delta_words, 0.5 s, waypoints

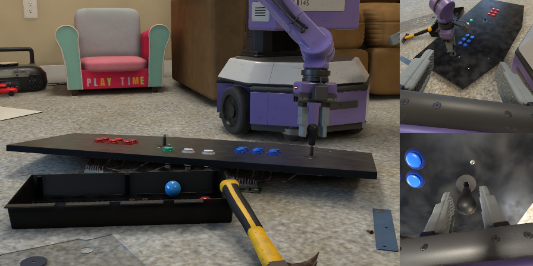R 276 278 1259, -4 99 -13, 99 6 16, 40. L 566 50 1472, -89 32 -33, -22 33 92, 94. Camera 389, 0 22 98, 100 1 0

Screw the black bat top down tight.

R right 0 tipaway 2 ccw 37 tipleft 5 close 40 L right 0
